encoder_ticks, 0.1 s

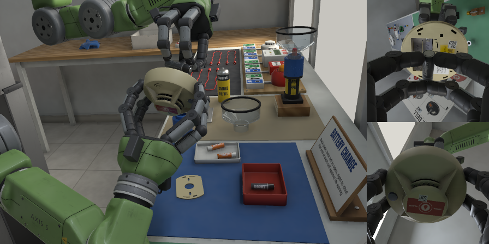R joints 14 24 -2 59 -105 132 -51, 537 -100 283, 4 82 57, -100 6 -2, 84, tips 20 -52 146, 18 48 147, -18 48 147, -18 -53 146. L joints -6 -4 87 30 97 -120 -28, 538 -61 323, 1 -83 -56, 3 56 -83, 8, tips 18 13 131, 18 -12 131, -18 -6 130, -18 5 129. Torso joints 741. Base. Camera 747 -548 465, -36 83 -43, 93 36 -9
2204,2316,2026,2717,856,3549,1462,84,20,-52,146,18,48,147,-18,48,147,-18,-53,146,1975,2007,3040,2394,3152,679,1734,8,18,13,131,18,-12,131,-18,-6,130,-18,5,129,741,0,0,2048

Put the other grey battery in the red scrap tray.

2204,2316,2028,2713,854,3551,1458,69,19,-15,141,18,-1,133,-18,-2,133,-18,5,132,1988,2017,3021,2419,3162,626,1772,0,18,5,126,18,1,124,-18,3,125,-18,-3,124,742,0,0,2048
